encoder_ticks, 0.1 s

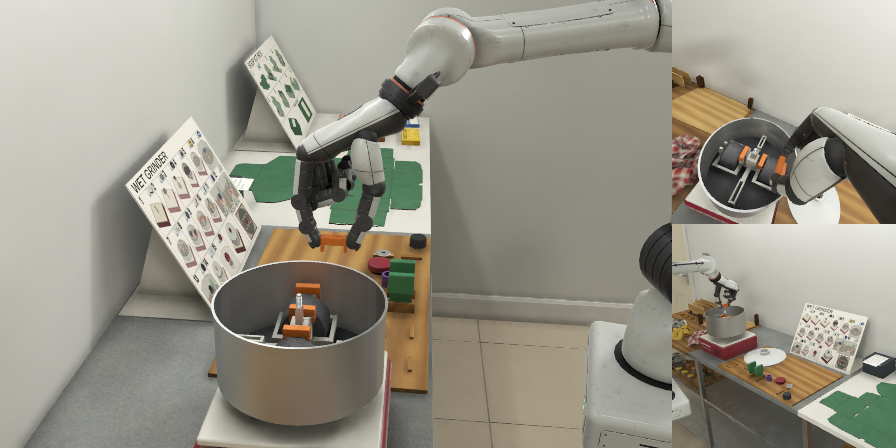R joints -24 -6 102 -10 52 5, 556 280 1089, -5 26 -97, 99 16 0, 17, tips 22 40 176, 22 91 178, 9 64 89, -15 61 79, -31 59 72. Torso joints 398. Base. Camera 266 1207 1541, 27 -87 -41, -95 -30 1
1771,1982,3212,1938,2634,2101,17,22,40,176,22,91,178,9,64,89,-15,61,79,-31,59,72,398,0,0,2048

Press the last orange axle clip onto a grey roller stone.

1707,2029,3144,1886,2654,2178,2,23,53,173,23,79,175,9,64,89,-15,62,79,-30,58,73,398,0,0,2048
